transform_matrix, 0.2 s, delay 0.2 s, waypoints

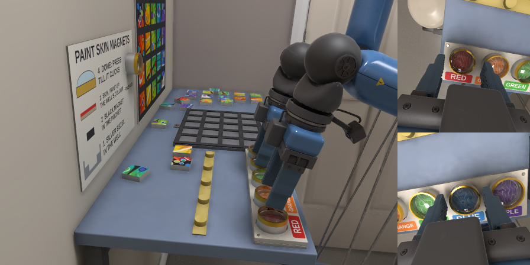R 405 45 43, 25 -2 -97, -10 -100 0, 59. L 425 255 77, 25 -2 -97, -10 -99 0, 59. Base. Camera 568 732 362, -3 -93 -36, -100 1 4
right matrix: 0.964 -0.097 0.248 0.405 -0.095 -0.995 -0.020 0.045 0.249 -0.004 -0.968 0.043; gripper: 0.059
left matrix: 0.964 -0.102 0.246 0.425 -0.099 -0.995 -0.025 0.255 0.247 -0.001 -0.969 0.077; gripper: 0.059
base: 0.000 0.000 0.000

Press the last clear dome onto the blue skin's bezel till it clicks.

right matrix: 0.962 -0.100 0.253 0.405 -0.096 -0.995 -0.026 0.045 0.255 0.001 -0.967 0.103; gripper: 0.091
left matrix: 0.963 -0.103 0.250 0.425 -0.100 -0.995 -0.026 0.255 0.251 0.000 -0.968 0.127; gripper: 0.094
